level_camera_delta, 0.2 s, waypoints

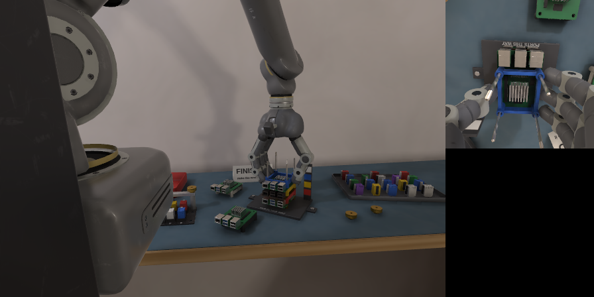R 146 223 632, 0 100 0, -84 0 55, 60, tips 0 -43 176, 30 40 178, 0 40 178, -30 41 178. Base. Camera 310, -1 23 97, 100 4 0

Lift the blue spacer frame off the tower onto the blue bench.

R500500500500500500498t500503500i500499500m500499500r500499500 B500500500
